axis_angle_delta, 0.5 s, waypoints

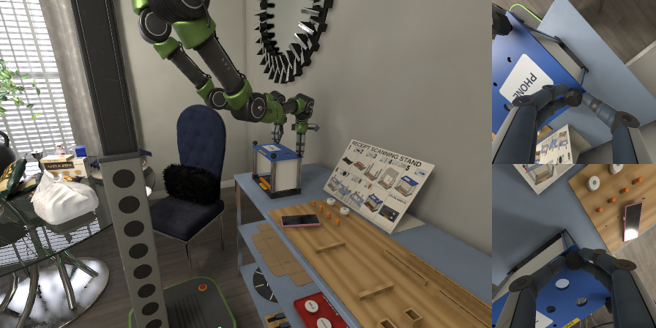R 658 -23 231, -11 -14 -98, -61 -78 18, 20, tips 0 -19 145, 12 17 146, -12 18 147. L 695 225 231, -16 -10 -98, 84 51 -19, 19, tips 0 19 145, 12 -17 147, -12 -18 147. Base. Camera -84 -915 582, 42 84 -34, 89 -45 -2

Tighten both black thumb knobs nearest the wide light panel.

right position: -0.2 0.0 0.4; rotation: 0.00 0.00 1.00 30.4; gripper: 3.3; thumb: 0.0 -0.7 0.0; index: 0.0 0.8 0.0; middle: 0.0 0.5 0.0
left position: -0.2 0.1 0.4; rotation: 0.00 0.00 1.00 30.4; gripper: 3.2; thumb: 0.0 0.5 0.0; index: 0.0 -0.8 0.0; middle: 0.0 -0.7 0.0
base: 0.0 0.0 0.0
